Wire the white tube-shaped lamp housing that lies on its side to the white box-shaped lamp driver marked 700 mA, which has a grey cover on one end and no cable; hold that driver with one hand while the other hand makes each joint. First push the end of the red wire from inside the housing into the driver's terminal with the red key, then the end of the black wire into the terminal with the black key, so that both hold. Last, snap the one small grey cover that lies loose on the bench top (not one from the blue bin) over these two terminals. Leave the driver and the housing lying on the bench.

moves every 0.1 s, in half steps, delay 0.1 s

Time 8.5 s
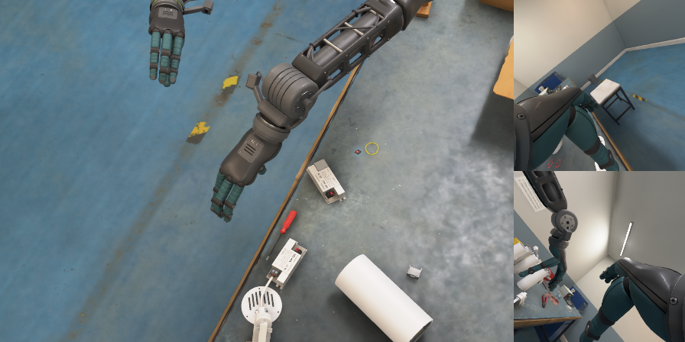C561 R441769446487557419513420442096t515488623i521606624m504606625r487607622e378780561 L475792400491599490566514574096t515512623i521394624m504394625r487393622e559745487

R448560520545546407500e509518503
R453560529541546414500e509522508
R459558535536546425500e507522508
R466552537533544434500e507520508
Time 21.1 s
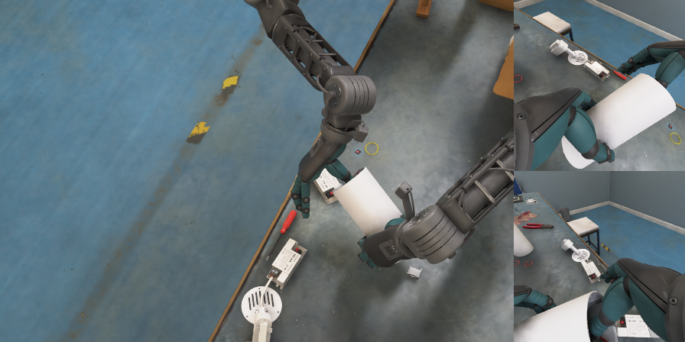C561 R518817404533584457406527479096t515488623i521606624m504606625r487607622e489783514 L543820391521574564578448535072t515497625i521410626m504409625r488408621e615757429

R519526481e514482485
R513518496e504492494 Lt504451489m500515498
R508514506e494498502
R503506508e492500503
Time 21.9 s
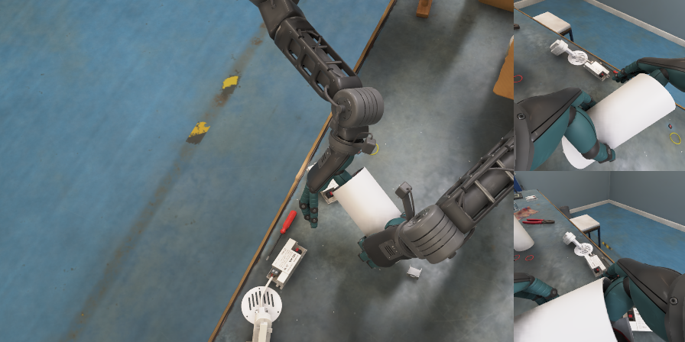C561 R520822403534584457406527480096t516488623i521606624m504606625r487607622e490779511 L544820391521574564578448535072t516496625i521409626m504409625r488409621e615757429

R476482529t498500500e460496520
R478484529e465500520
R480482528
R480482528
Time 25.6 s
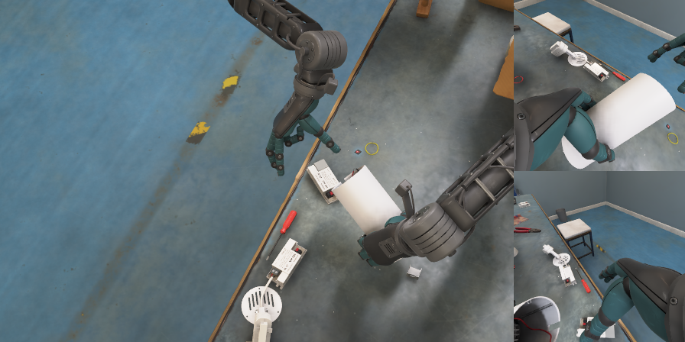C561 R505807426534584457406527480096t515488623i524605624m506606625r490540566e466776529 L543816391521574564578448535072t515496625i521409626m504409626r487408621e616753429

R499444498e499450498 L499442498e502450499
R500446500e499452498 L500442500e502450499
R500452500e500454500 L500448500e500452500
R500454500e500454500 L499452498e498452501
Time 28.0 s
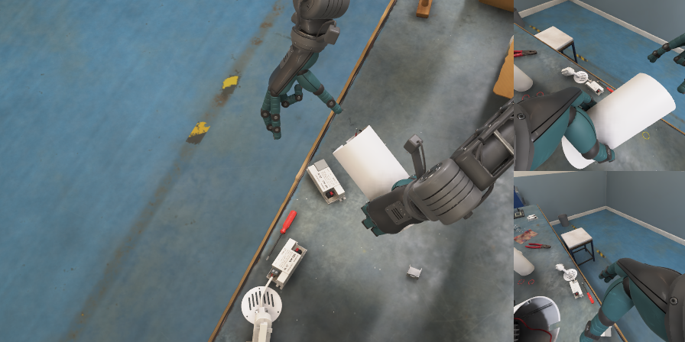C561 R505774426534584457406527479096t515488623i524605624m506606625r490540566e466742529 L543783391521574564578448535072t515496625i521409626m504409626r487408621e615720430

B505467500
B506454500
B507444500
B508437500
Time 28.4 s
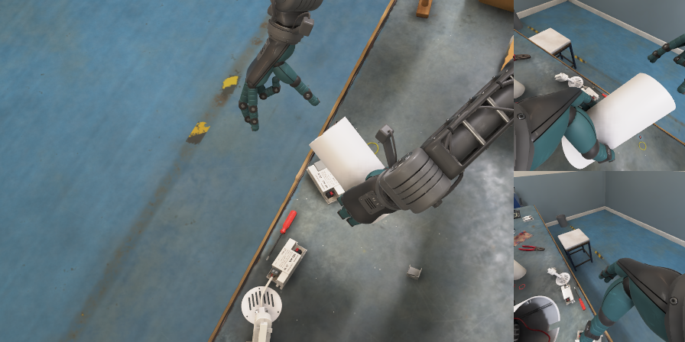C561 R490774434534584457406527480096t515488623i524605624m506606625r490540566e451742536 L528783399521574564578448535072t515496625i521409626m504409626r487408621e600720437

B509434499
B509433499
B509435500
B508440500
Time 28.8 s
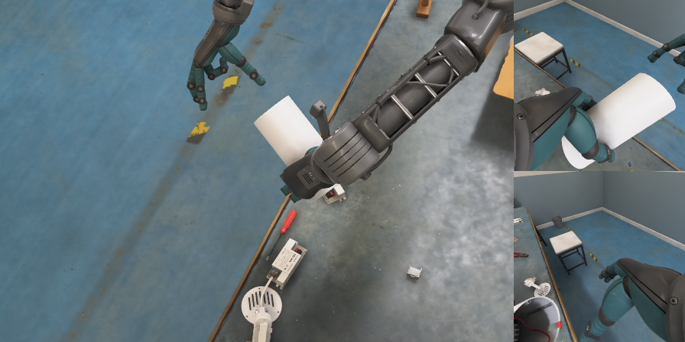C561 R468774445534584457406527480096t515488623i524605624m506606625r490540566e432742546 L506783409521574564578448535072t515496625i521409626m504409626r487408621e581720446

B507448500
B505459500
B504471500
B502485500
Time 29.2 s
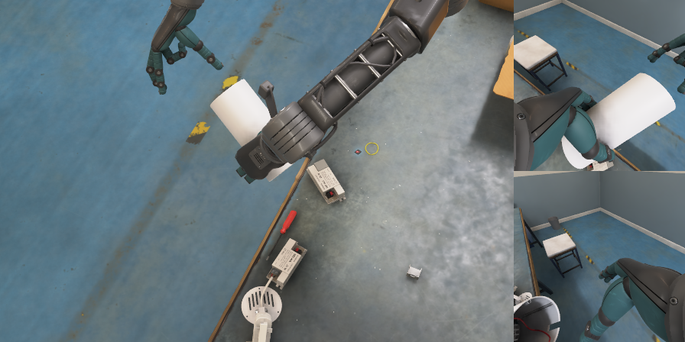C561 R449774454534584457406527480096t515488623i524605624m506606625r490540566e410742557 L486783419521574564578448535072t515496625i521409626m504409626r487408621e559720457

B501496506
B500501521
B500501540
B500500552
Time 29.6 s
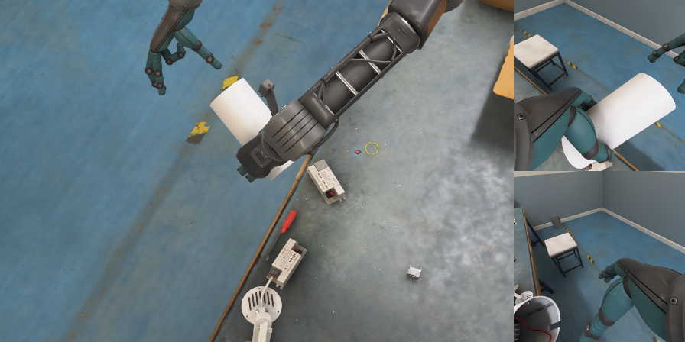C561 R455774451536584459407527475096t515488623i524605624m506606625r490540566e411742551 L495783418518574565576448539072t515496625i521409626m504409626r487408621e565720460

B500499553
B500499542
B500499523
hold
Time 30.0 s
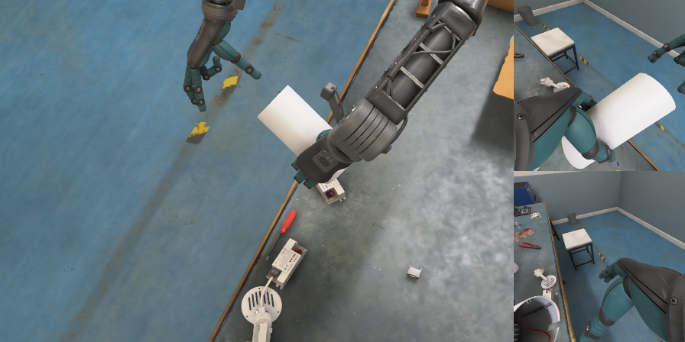C561 R471774444540584463411527464096t515488623i524605624m506606625r490540566e414742540 L514783416510574566571448548072t515496625i521409626m504409626r487408621e577720465

hold
hold
hold
hold
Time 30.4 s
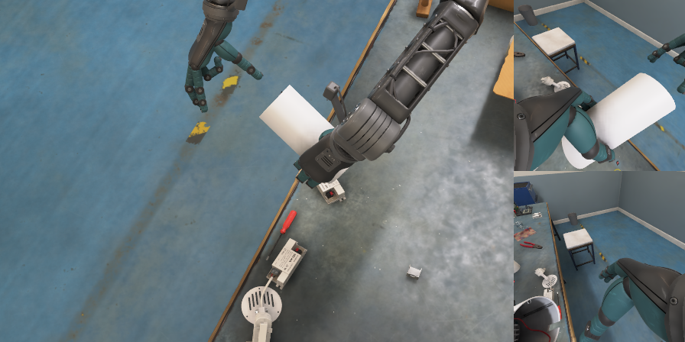C561 R470774444540584463411527464096t515488623i524605624m506606625r490540566e415742539 L514783416510574566571448548072t515496625i521409626m504409626r487408621e578720466

hold
hold
R516514497497498503500t500509501i500488501m500490500 L514512497495508497500
R532530494493498504500t500511501i500485501m500488500 L532528494492516496500
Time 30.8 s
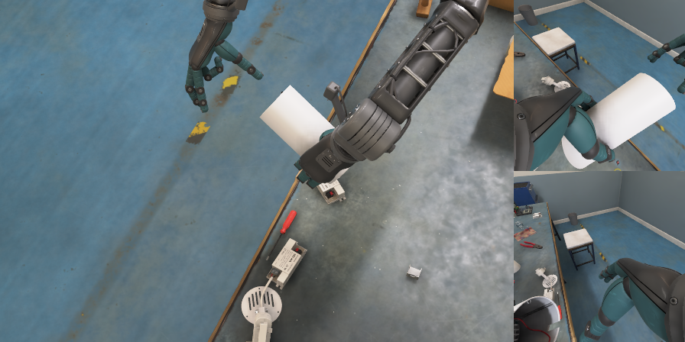C561 R471775444540584463411526464096t515490624i524603625m506605625r490540566e415743539 L514784416511575565572448547072t515496625i521409626m504409626r488408621e579720466

R552548491490496508500t500512501i500486501m500488500 L551546494487522494500
R562558490488496508500t500511500i500496500m500489500 L559554493485528492500
R565562487488496508500t500505500i500496500m500495500 L563558492482530491500
R565564487486496509500t500505500m500495500e550522485 L562556490482532491500
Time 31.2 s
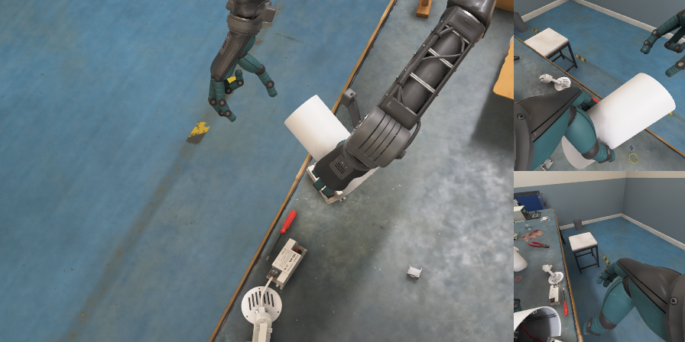C561 R481784442537583458411520460072t515503624i524590626m506591625r490540566e421746537 L525793414524579556576449539072t515496625i521409626m504409626r488408621e581722466

R565562487486496509500t500505500e552520485 L563558492485532492500
R566562488487496511500t500515500i499494500m500493499r500500497e556520485 L563558492485532492500
R564562489487496511500t500505500i500498500m500497500r500500499e561524488 L565560493482530491500
R565562487486496509500t500497500i500501500m500501500r500500501e564522491 L563558493482530491500
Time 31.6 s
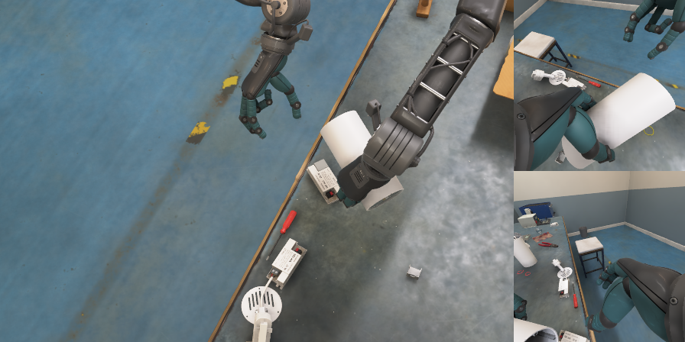C561 R495798439532581451411508455055t515514625i523584626m506585625r490540564e434752533 L540807412541583538581448526072t515496625i521409626m504409626r488408621e587726468

R563564485488496508500m500503501r500500502e569520492 L561560492482530491500
R560566484488496508500m500502500r500500501e571520493 L557564494483532493500
R552568480e577518495 L547568495483532493500
R547568478e580514498 L535572499484530495500
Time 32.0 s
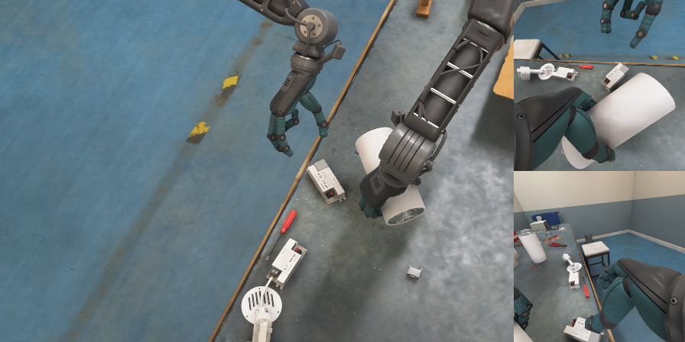C561 R507812435529579446412500453066t515507625i524587626m506587625r490540566e449756532 L552820410552584518583446514072t515496625i521409626m504409626r488408621e592730470

R535554478 L518560498487524498500
R522540484 L510546499491518499500
R509520490 L502522499494510500500
R503508497 L500508500
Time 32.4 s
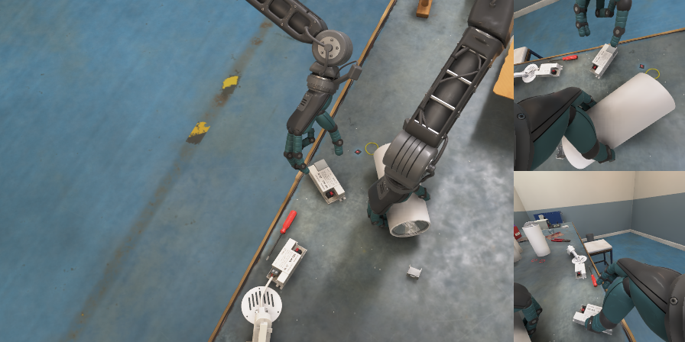C561 R513820432529579446412500453066t515507625i524587626m506587625r490540566e459757532 L555830409554584505583445507072t516496625i521409626m504409626r488408621e592733471

hold
hold
hold
hold
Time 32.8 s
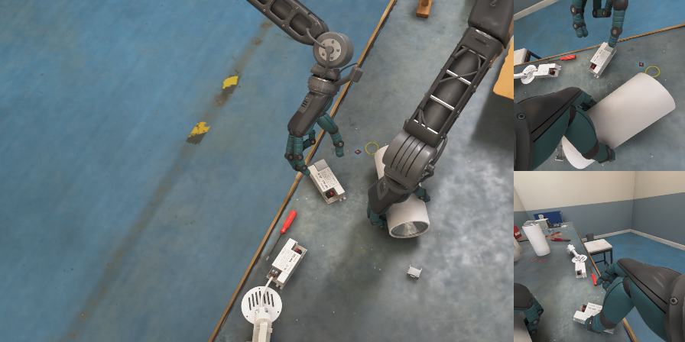C561 R513821432529579446412500453066t515507625i524587626m506587625r490540566e460757532 L555830410554584504584446507072t516496625i521409626m504409626r488408621e593733471

hold
L499496498
hold
hold
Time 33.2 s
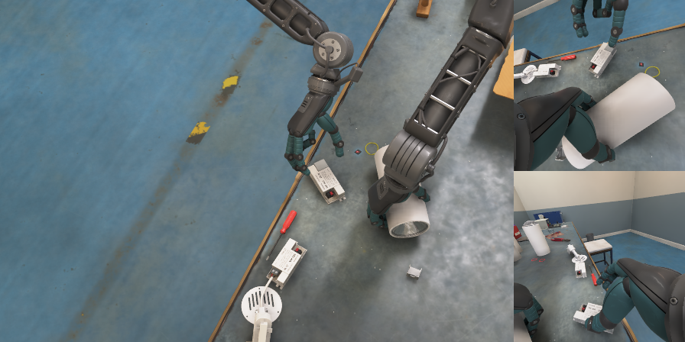C561 R513821432529579446412500453066t515507625i524587626m506587625r490540566e460757532 L555830409554584504584446507072t516496625i521409626m504409626r488408621e593733471

hold
L497500499
L497502499
L498506501
L500508500
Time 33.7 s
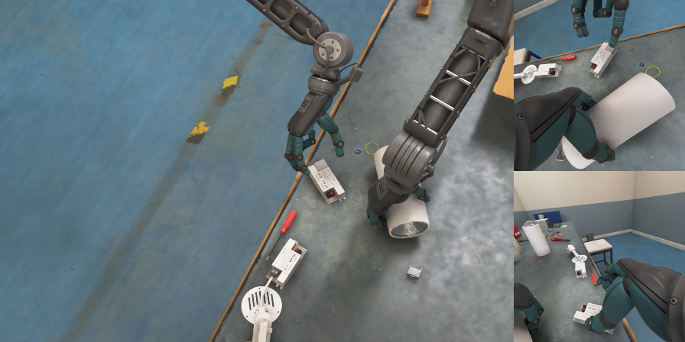C561 R513821432529579446412500453066t515507625i524587626m506587625r490540566e460757532 L555830409554584504584446507072t516496625i521409626m504409626r488408621e592734471

L500508500
L499508498
L500498500
hold
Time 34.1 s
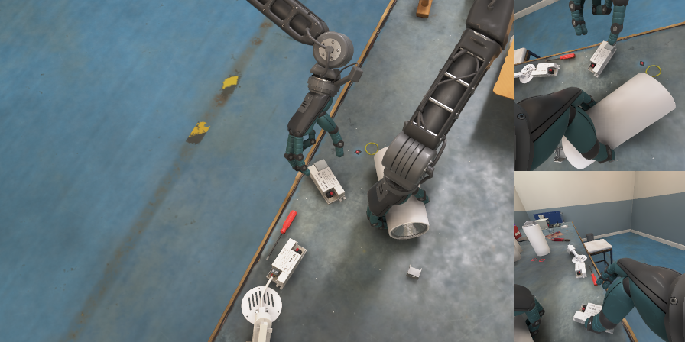C561 R513821432529579446412500453066t515507625i524587626m506587625r490540566e460757532 L555832409554584504584446507072t516497625i521410626m504409626r488409621e592734471

L500498500
hold
hold
hold
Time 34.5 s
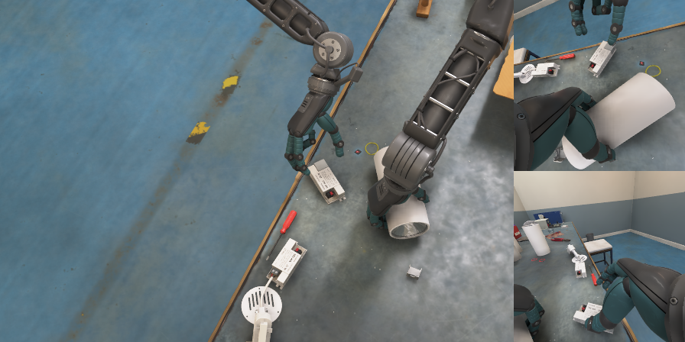C561 R513821432529579446412500453066t515507625i524587626m506587625r490540566e460757532 L555831410554584504584446507072t516497625i521410626m504409626r488409621e592734471

R500506500t500503500i500497500m500496500 Lt500458493i499526498m501513498r500507501
R499514503t500506500i500498500m500497500 L499500498t500482499i499511500m500505499r500503500
R499524504500498500500t501521498i499491500m500490499r500500498 Lt500501500i500499500m500499500r500499500
R499528504t500506500i500497500m500497500r500500499 Lt500503500i500497500m500497500r500497500
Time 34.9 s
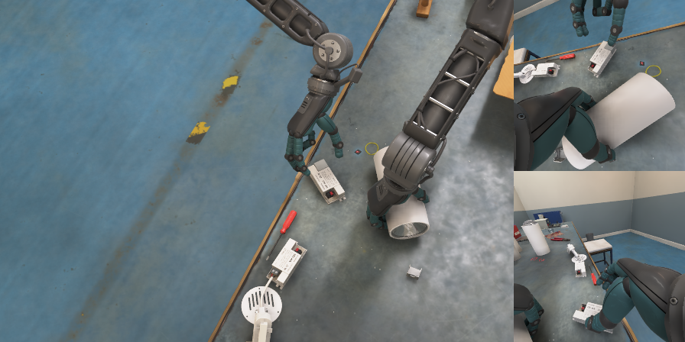C561 R512822432529579446412500453061t515509625i524586626m506585625r490540566e461758532 L555831409554584504584446507072t516497624i521409626m504409625r487409622e592734471

R499530503t500497500i500499500m501500500r500500501e513518515 L499498498t500504500i500495500m500495500r500495500
R501530502500498500500m500504501r500500501e516518516 L499496498t499512499i500489500m500488500r500489500
R499530503 L500494500501498508500t499510499m500491500r500492500
R499530503m500501500 L498494501499496517500t499506500i500496500m500496500
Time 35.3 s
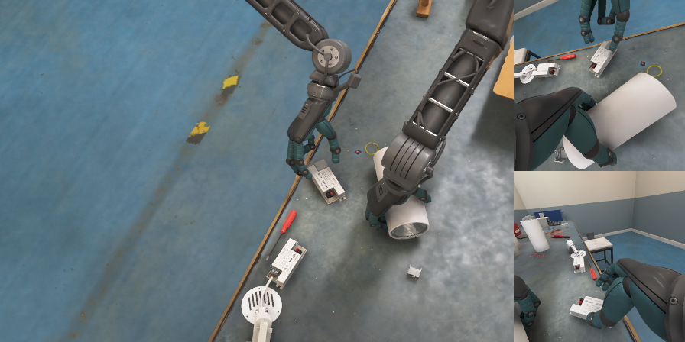C561 R513829433530579447413500451056t515512624i523583626m506583625r490540566e464761535 L554831409554584504584446507091t516507624i521401626m504400626r487400622e592734471

R499530503 L503496501498496526500t500499500
R501530504 L505496503496498533500t500498501
R501524502 L509494501496500539500
R500516500 L509496501495500542500
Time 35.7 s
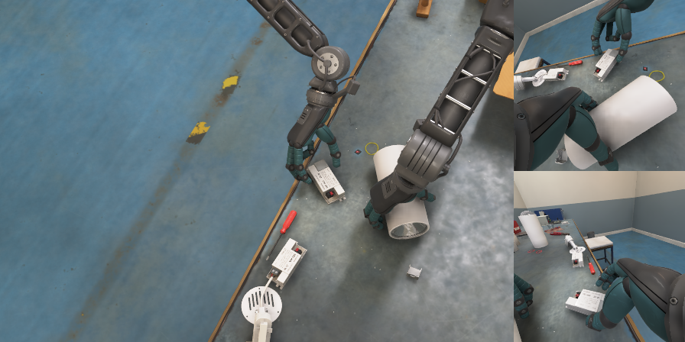C561 R512834433530579446413500451058t515511624i523583626m506583625r490540566e467762536 L554830409537593504592463510094t515508624i521399626m504399626r487398622e602735474

R499508498 L508496499495500542500
L509498501495500542500
L511498501497500541500
L511500501497500541500
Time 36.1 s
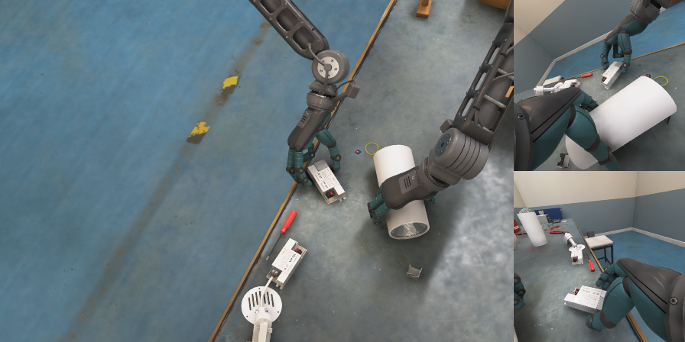C561 R512836433530579446413500451058t515511624i523583626m507584625r490540566e468762536 L554830409508600501599491510094t515508624i521399626m504399626r487398622e610739480

L510500499494500540500
L509502501494500540500
L509504501494500540500
L507504502496500539500
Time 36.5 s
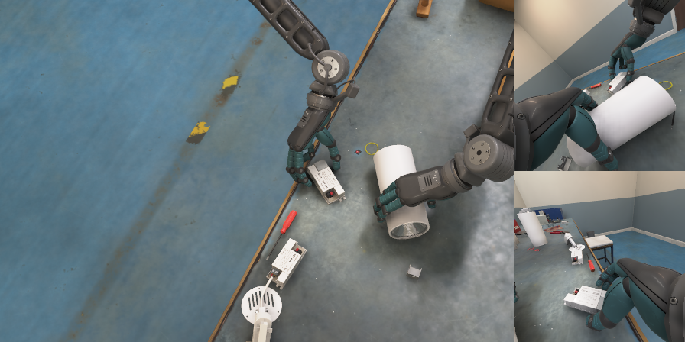C561 R512836433530579446413500451058t515511624i523583626m507584625r490540566e468762536 L555830409481598498598519510094t515508624i521399626m504399626r487398622e611746484

L506504500496500537500
L507502502495500535500
L507504502497500528500e468536506
L504504501498500520500
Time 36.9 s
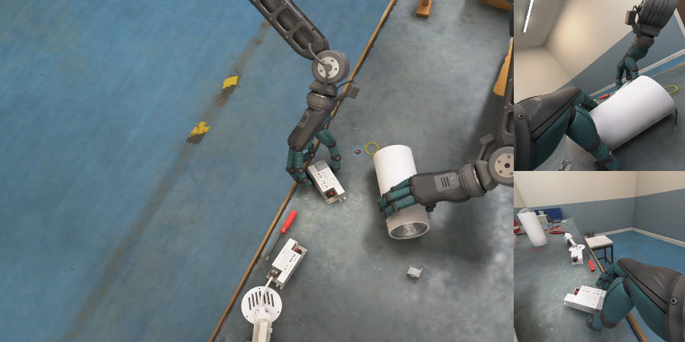C561 R512836433530579446413500451058t515511624i523583626m507584625r490540566e468762536 L556830409457590495589544509094t515508624i521399626m504399626r487398622e606754486

L500504500499500511500
hold
hold
hold
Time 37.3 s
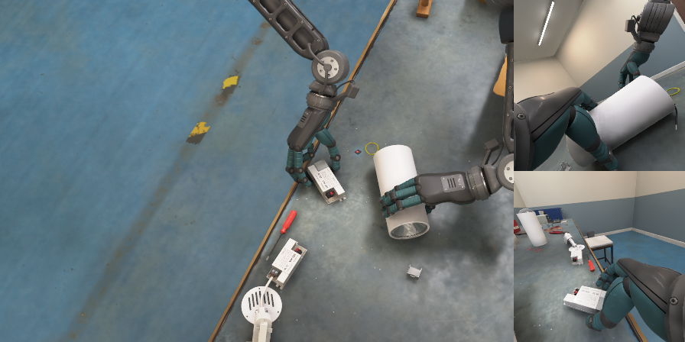C561 R512836433530579446413500451058t515511624i523583626m507584625r490540566e468762536 L556830409450587495586550509094t515508624i521399626m504399626r487398622e603755486

hold
R503498501t500506500i500494500m500494500 L498500501t500495500i500506500m500505500r500505500
R505496503t500512500i500488500m500488500 L496500499t500489500i500512500m500511500r500511500
Rt500512500m500488500 L496500499m500511500r500511500
Rt500511500m500489500 Li500502500m500511500r500511500
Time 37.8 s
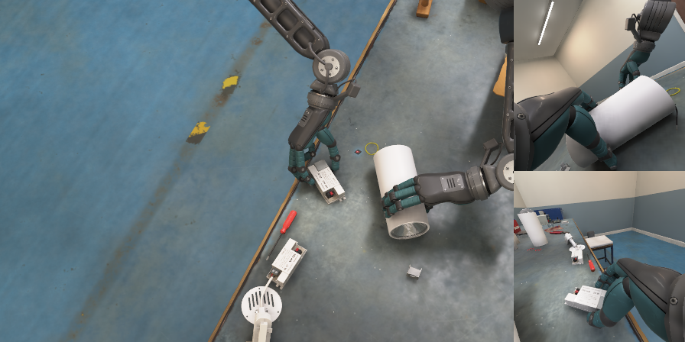C561 R513836433530579446413500451039t515520625i524574626m507574625r490540566e468762536 L555830409451587495586550509077t515500626i521408625m504407626r487407622e603755486

Rt500506499i500496499m500498499r500500499 Lt500502500i500502500m500501500r500504500
Rt501519495i499491498m499493497r500500497 Lt500486503i500510501m500503500r500501500
Rt503532489i498484495m499487494 Lt501469501i500518500m500507499r500503500
Rt503533489i498483496m499486495r500500497 Lt501464499i500519500m500509499
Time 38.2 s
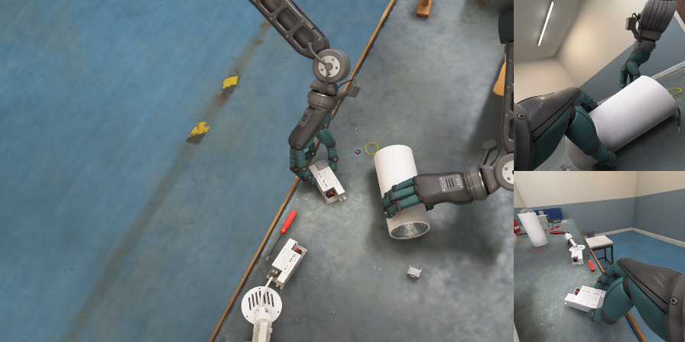C561 R513836433530579446413500451035t515522624i524572625m506572625r490540564e468762536 L555830409451587495586550509076t515500626i521409626m504409626r487409622e603755486

Rt504533488i498480495m499483494r500500497 Lt501465498i499520499m500510499r500505500
Li499521499m500511499
Rr500500497
Rr500501497
L501502502
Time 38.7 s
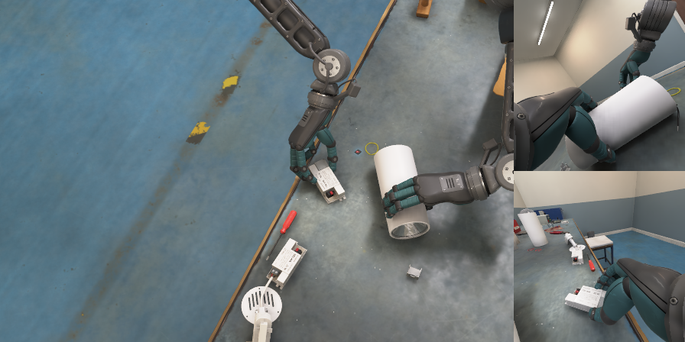C561 R513836433530579446413500451034t515523624i523572625m506572625r490540560e468762536 L555830409451587495586550509074t515498626i521409626m504409625r487409622e603755486

Rt503532489i499481495m500484495r500501497
hold
Rt503530490i499482495m500485495r500501498
Rt503529491i498483496
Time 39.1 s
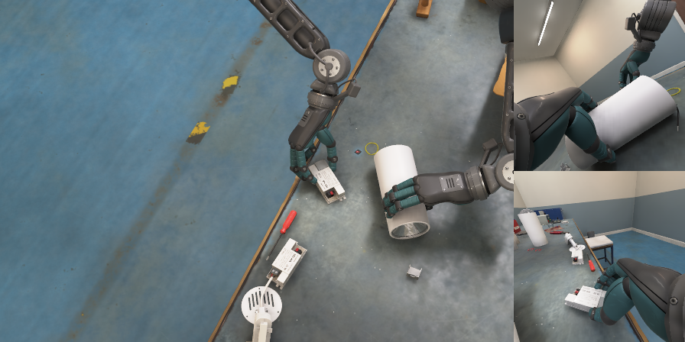C561 R513836433530579446413500451034t515523624i524572625m506572625r490541557e468762536 L555830409451587495586550509074t515498626i521409626m504409625r487409622e604755486

Rt502527492i498484496m500486496r500502499
Rt502526492i498485496m500487496
Rt502525492
Rt503525493m499488496
hold
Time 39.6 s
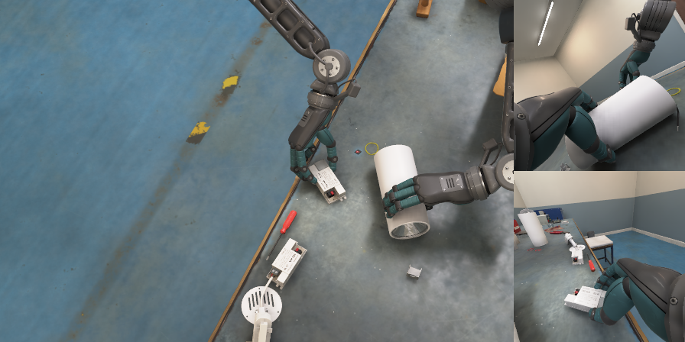C561 R513836433530579446413500451034t515522624i524572625m507572625r490543556e468762536 L555830409451587495586550509074t515498626i521409626m504409625r487409622e604755486

Rt503528491i498484496m499486495
hold
R501498502t504530491
R501484504t504531490i498483496m499485495 L498500501502500493500e507500508
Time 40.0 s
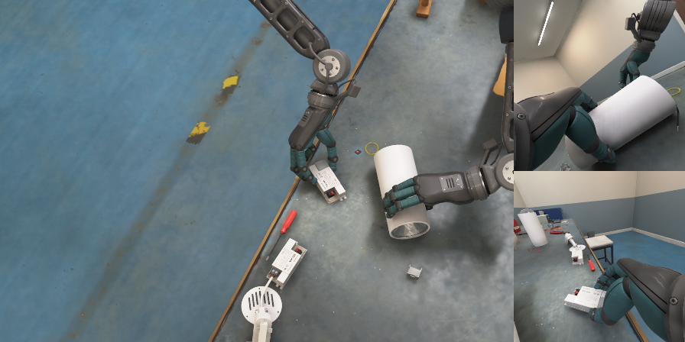C561 R513836433530579446413500451034t515522624i524572625m507571625r490543556e468762536 L555830409451587495586550509074t515498626i520409626m504409625r487409622e604755486

R503470508 L496498501502500482500e521498512
R506466511500494500500 L494496500503500472500
R510474516500488500500 L496496499505500465500
R513482519500480500500t503530490m499486495 L496494499505498458500
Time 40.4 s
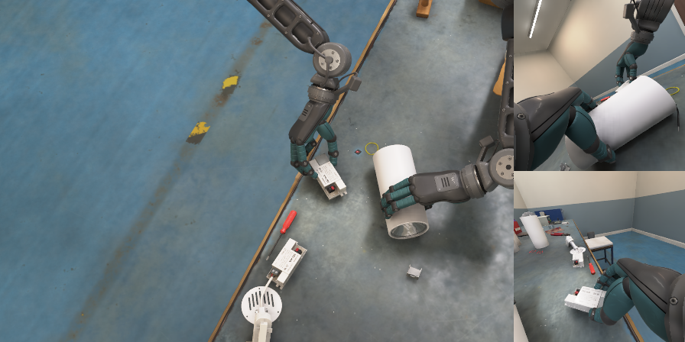C561 R514830435531579447414500449034t515522624i523571626m506571625r490543556e461763536 L554830410463593496592538509074t515498626i520409626m504409625r487409622e608753487

R515492520500476500500t503529491i498484496 L495494497504498456500
R516500522500474500500 L493496498504500456500
R518504521501474497500 L489496498505500458500
R516504522502474499500e468514517 L491498499505500458500
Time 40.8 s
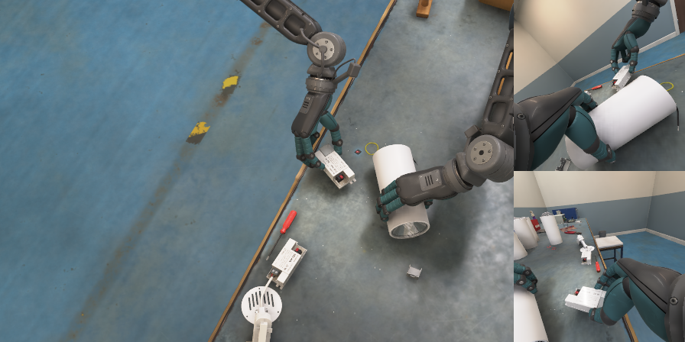C561 R517829439538579452422500438034t515522624i523572626m506571625r490543556e455764537 L554830410488599499599512510074t515498626i520409626m504409625r487409621e611748485

R516504522500472500500 L491498499505500458500
R517504524500472500500 L491498499505500458500
R515504520499474498500 L491500499505500458500
R515504520499474498500 L491500499505500458500
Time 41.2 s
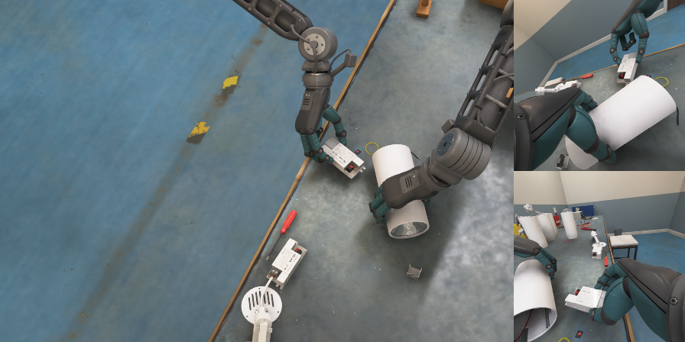C561 R521830445548579462437501423034t515522624i523572626m506571625r490543556e448766540 L554830410520598502597480510074t516498626i520409626m504409625r487409621e605742479

R518504521500474500500 L491502499505500458500
R516504522500474500500 L493504498506500460500t500467498r501506500
R518504521500474500500e479488494 L491504499504500463500
R516506522500474500500 L496504499504500467500
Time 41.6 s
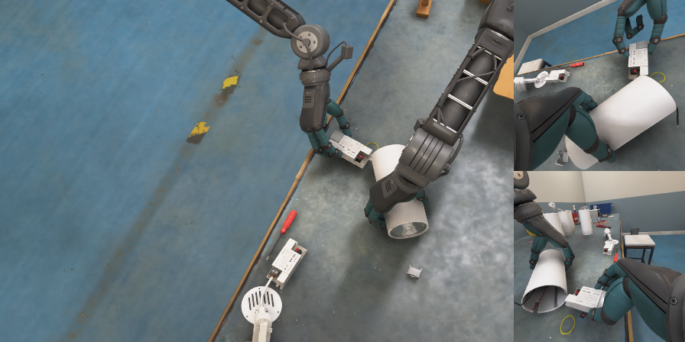C561 R524831449553579470450501414034t515522624i523572626m506571625r490543556e445765541 L553830409544590505589456509074t516498626i520409626m504409625r487409621e597741475

R518504521502474499500 L498504501502500474500
R514504516502478499500 L500504500502500482500
R510502511499484498500 L501504502502500489500
R506502506
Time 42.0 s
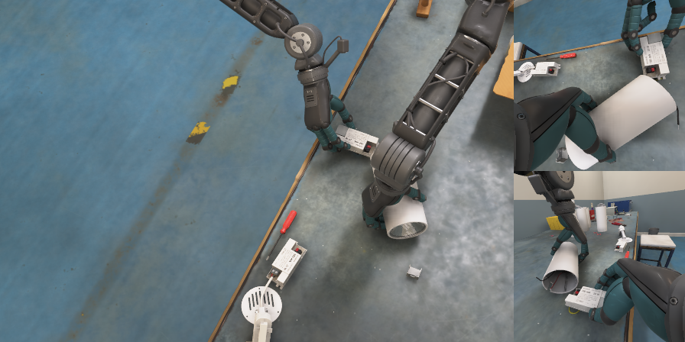C561 R527832453558579480467501406034t515522624i523572626m506571625r490543556e441763539 L552830409560580507579440508074t516498626i520409626m504409625r487409621e587741472

R503500503
L505502503499500498500t499466498m501510499
hold
hold
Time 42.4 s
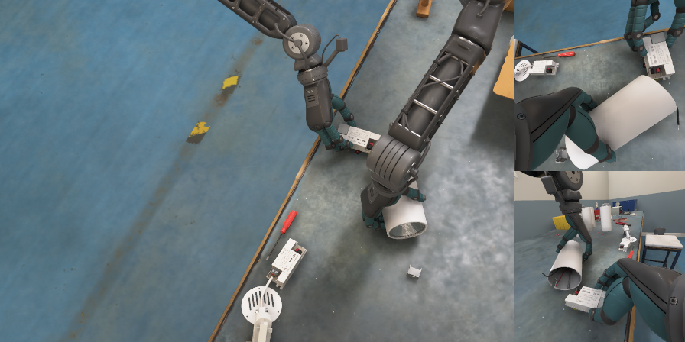C561 R528832454559579481468501405034t515522624i523572626m506571625r490543556e441763540 L552830409561579506578438508074t515498626i520409626m504409625r487409621e587741472

hold
L503500501t499483501i500510501m500505500r500503500
Lt501500500i499500500m500501500r500501500
Lt500502500i500498500m500498500r500498500
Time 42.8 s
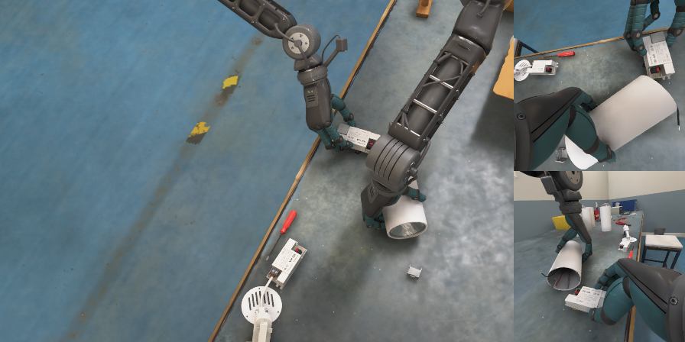C561 R528832454559579481468501405034t515522624i523572626m506571625r490543556e441763540 L552830409562579506578438508074t515499626i521409626m504409625r487409621e587741472

L500500500t500504500i500496500m500496500r500496500
Lt500503500i500496500m500495500r500495500
L498498501501500502500
L500498500499498509500t500501500e515492499
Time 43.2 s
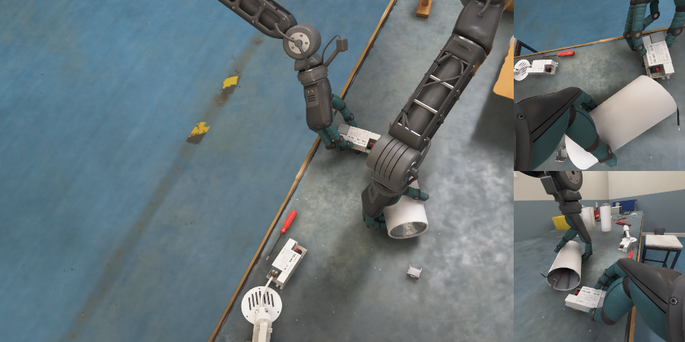C561 R528832454559579481468501405034t515522624i523572626m506571625r490543556e441763540 L553830409562578507578438508084t515503626i520404626m504404625r487404621e587741472

L502498499498498518500t500501500i500495500m500495500r500494500
Rt502528491m500487495 L506498500496498527500
L509498501495500535500t500501500
L509498501495500542500t500502499i501499500
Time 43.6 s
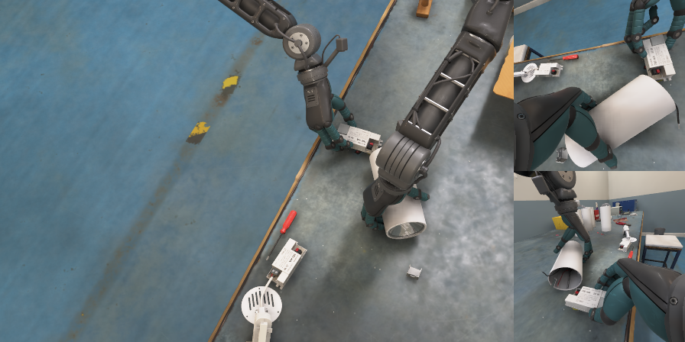C561 R528832454559579481468501405034t515522624i523572626m506571625r490543556e441763540 L553830409550586506586449510089t515504625i520399626m504399625r487399621e596740474

L509496501496500544500t500503499
L509496501495500542500
L509498501495500542500
L509500501495500542500
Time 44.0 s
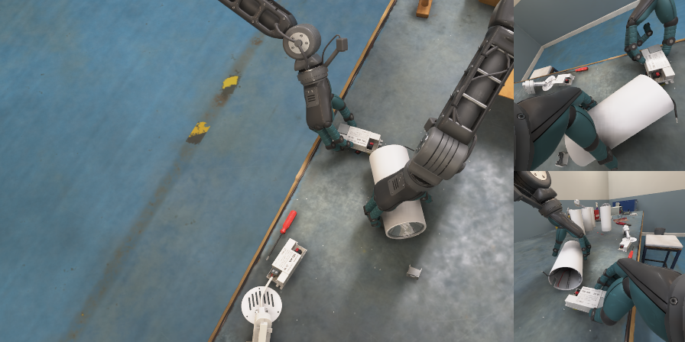C561 R528832454559579481468501405034t514522624i523571626m506571625r490543556e441763540 L553830410527596503596473511092t515506625i521399626m504399625r487398621e604742478

L511500501496500544500t500501500
L510500499494500544500
L511502501493500542500
L509502501495500542500
